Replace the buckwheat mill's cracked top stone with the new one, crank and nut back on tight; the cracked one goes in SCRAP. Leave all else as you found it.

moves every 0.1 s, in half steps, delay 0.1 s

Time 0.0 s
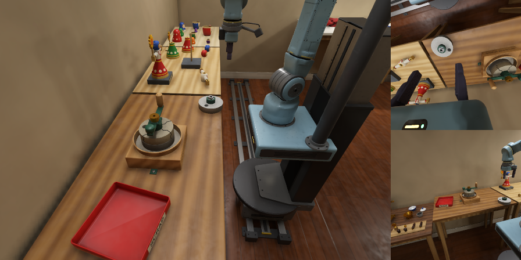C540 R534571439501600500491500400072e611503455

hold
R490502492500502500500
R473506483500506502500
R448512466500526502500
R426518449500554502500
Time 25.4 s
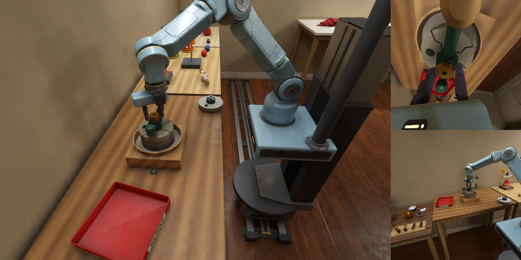C540 R472602390500600500598500520039e532528440

R499500482498604500500
R495500482498606500500
R491500484500606500500
R489500486500608500500
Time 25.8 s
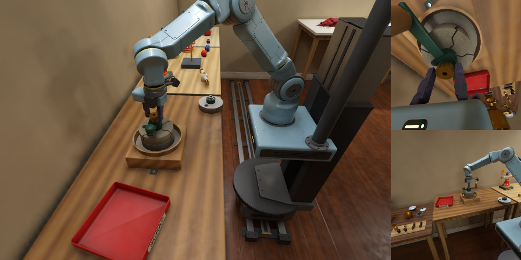C540 R471601386500600500583500444039e534528433

R487500489500610500500
R484500491498610500500
R482500493498610500500
R482502499500612500500
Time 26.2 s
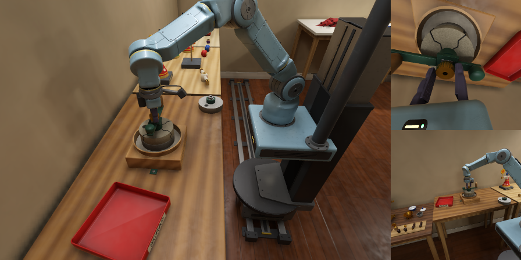C540 R467601384500600500514500401039e534530427

R482502503500614500500
R482500505500612500500
R484500509498614500500
R487500513498612500500
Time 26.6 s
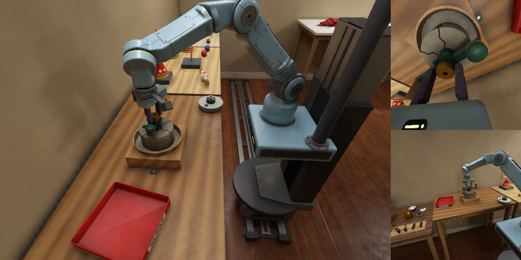C540 R464602385500600500435500424039e534531421

R489500517500614500500e504502490
R493500518500614500500
R497500518498610500500
R501500518498612502500
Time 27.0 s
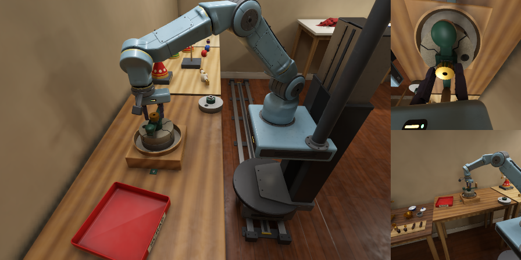C540 R462602389500600500400500499039e535531418

R505500518500614500500
R511498514500610500500
R513500511500608500461
R508500504500540500500
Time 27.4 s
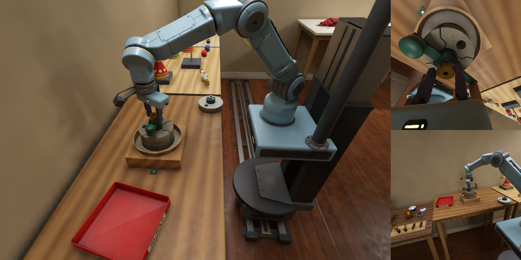C540 R464602392500600500433500574039e540530414

R498500494500452500500
R493500488500400500500
R493500486500388500500
R497500484500386500500
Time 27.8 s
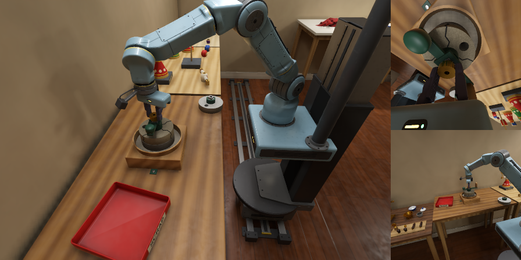C540 R463602390500600500404500527031e537530417

R499498484500386500500
R503498484502388500500
R507498486502386500500
R509498488500388500500
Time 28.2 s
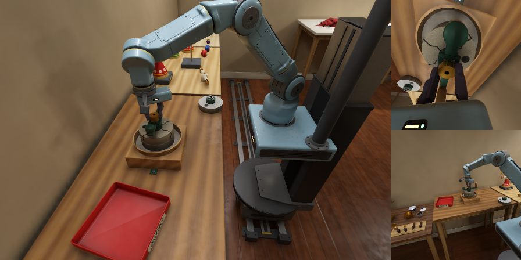C540 R463601386500600500417500444030e535531421

R514496489500388498500
R516496491502388500500
R516496495502388500500
R518496497502388498500e495496528
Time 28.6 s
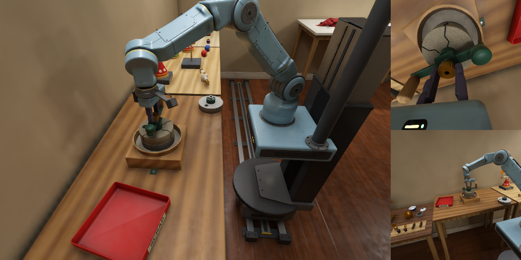C540 R466601385499600500487499401030e534530425

R516496501502390500500e495496530
R516494505502392500500
R514494507502392500500
R512494509502394500500
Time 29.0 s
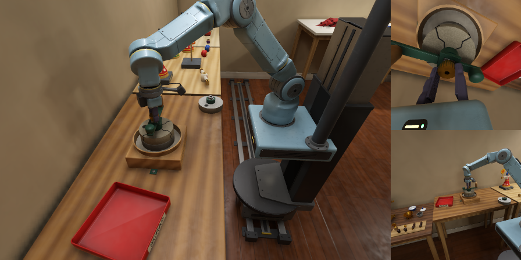C540 R469601385500600499564499423030e533529432

R511494514502392500500
R509492514502394502500
R505492516502394502500
R503492516502396502500
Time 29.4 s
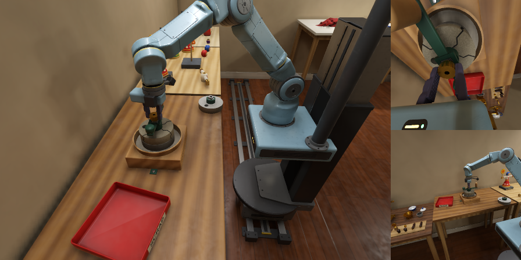C540 R471601388501600499600499494030e532529438

R499492516502396502500
R497492514502398502500
R493494514502396500500
R490500510502400500500e481516527
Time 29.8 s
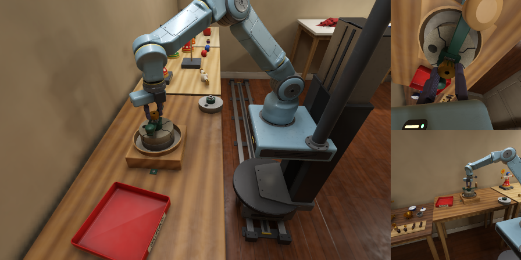C540 R470600391500600500575500566030e530530443

R488500509500400500500e479516525
R490500506500422500500
R494500502500464500500
hold
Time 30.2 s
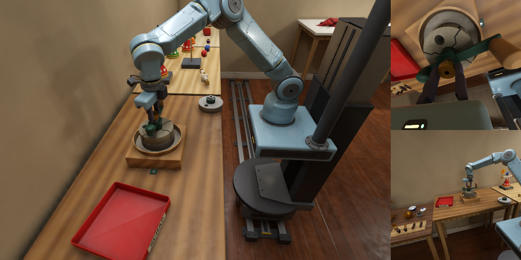C540 R468600392500600500531500595030e527532446

hold
R500484502
R500462502
R502426500
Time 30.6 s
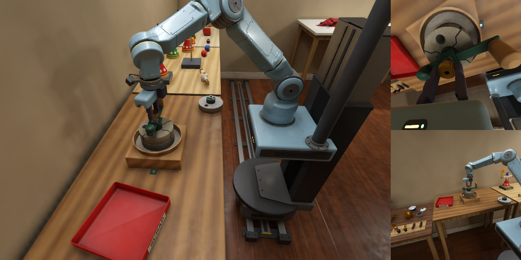C540 R468596393500600500531500595030e528531446

R502398502
R503384516500502500500
R504396538500508498500
R505446570500524498500
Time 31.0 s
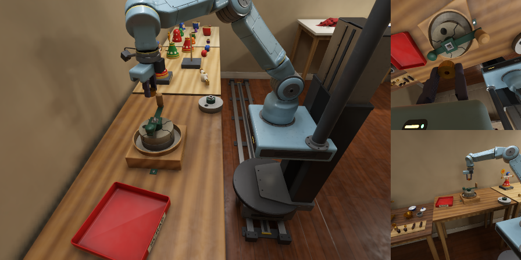C540 R469574396500600499533501594030e534526445

R507502598502542500500
R509548608500554500500
R509574600500562500500
R508592588500564500500e514494547
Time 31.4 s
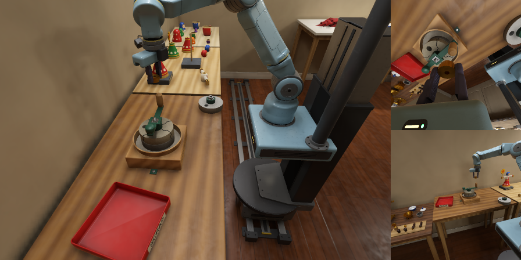C540 R470581418500600500566500575030e542520456

R508602576500564500500
R507610562498562500500
R504616546498554502500
R502622534500534502500
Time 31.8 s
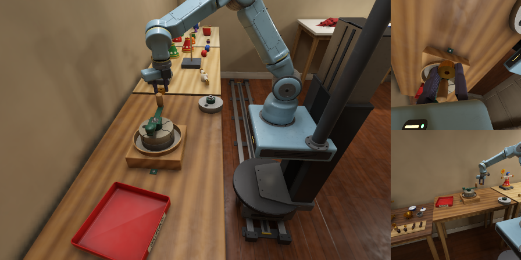C540 R472606431500600500592500538030e540522463

R501624522500516500500
R502622510
R500608504
R500580500
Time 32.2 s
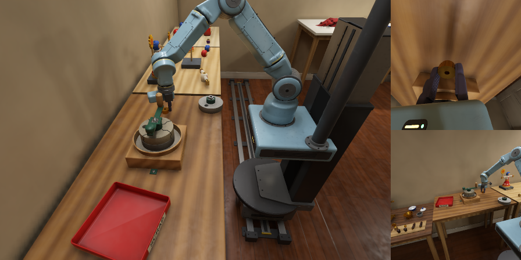C540 R472632435500600500595500531030e530531465

R500550500
R502526500
R500512500
hold
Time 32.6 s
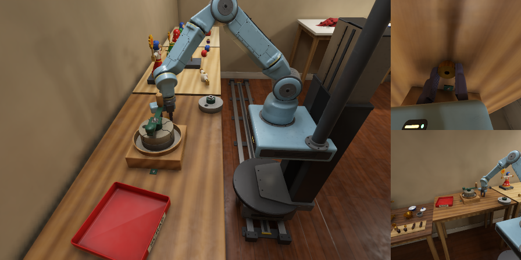C540 R472639435500600500595500531030e527534464

R500504500
hold
hold
R500500500
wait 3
R500500500500500500510
hold
hold
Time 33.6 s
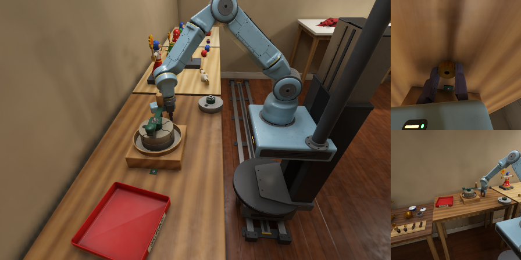C540 R472639435500600500595500531038e527534464

hold
R500498500
R504494500
R506478502
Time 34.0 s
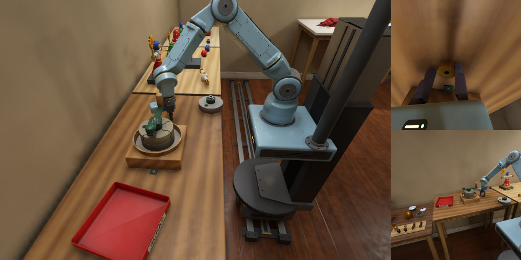C540 R472638435500600500595500531041e527534464

R504450502
R500418500
R500392500
R500380496
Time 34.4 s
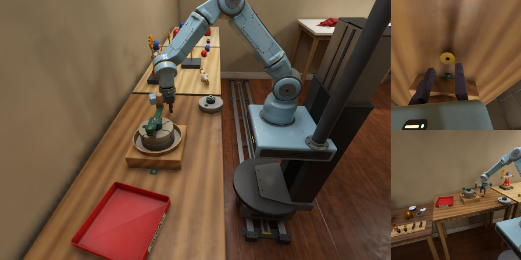C540 R473622435500600500595500532041e535526465

R501376488500502500500
R501380472500506500511
R499390446500518500500
R498410420500528498500
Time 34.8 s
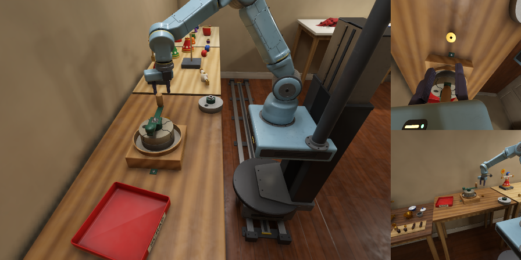C540 R473596429499600499597501525048e544519460

R499436398500530498500
R501460384500532500500
R500480374500534500500
R501504382500530500500
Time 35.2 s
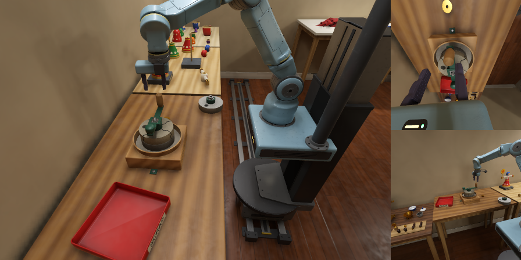C540 R473585404500600500600500501052e542520446

R499536400500520500500
R501550426500512500500
R500542464
R502528490
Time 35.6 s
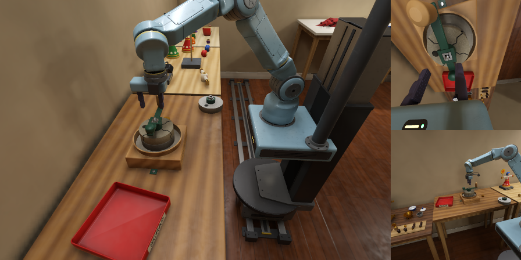C540 R473594388500600500600500490052e536526437

R500514500
R498508498
R500502500
hold
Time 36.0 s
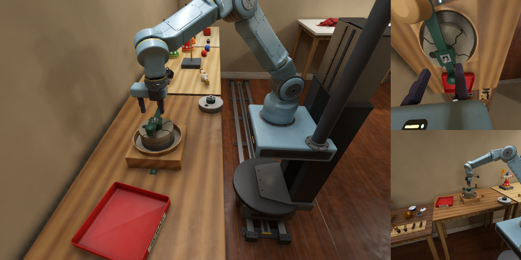C540 R473596388500600500600500491052e535526437

hold
hold
R500514500
R500530498
R498540498
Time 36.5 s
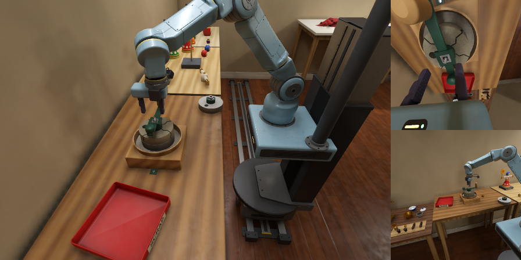C540 R473598388500600500600500491052e535527437

R498540500
R496532502
R494520502
R496508500
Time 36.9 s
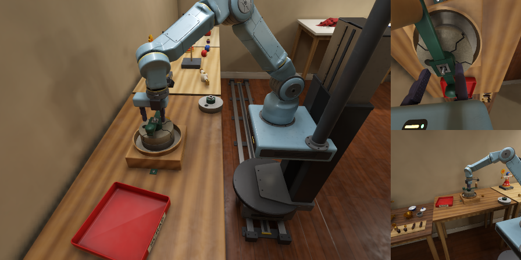C540 R472606388500600500600500491052e532529437

hold
hold
R500500500500500500460
R500500500500500500460
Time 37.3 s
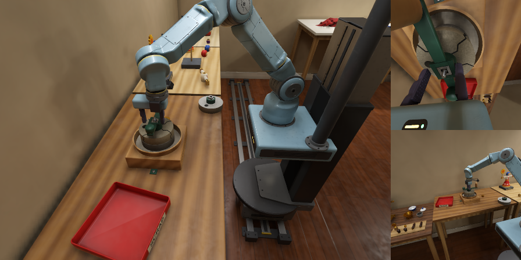C540 R472606388500600500600500491051e532529437

R500500500500500500460
R500500500500500500460
R500500500500500500490
R500500500500500500490
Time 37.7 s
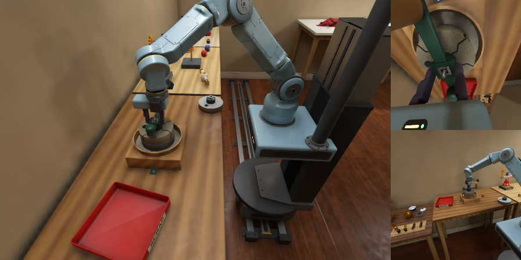C540 R472606388500600500600500491039e532529437

R500500500500500500490
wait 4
R500484500
R500464500
R504432500
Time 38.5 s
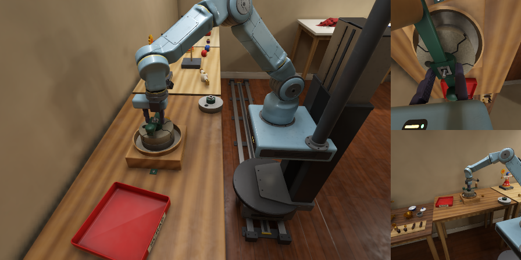C540 R472604388500600500600500491039e533528437

R514418501
R542450504e537468516
R570500505
R588548506
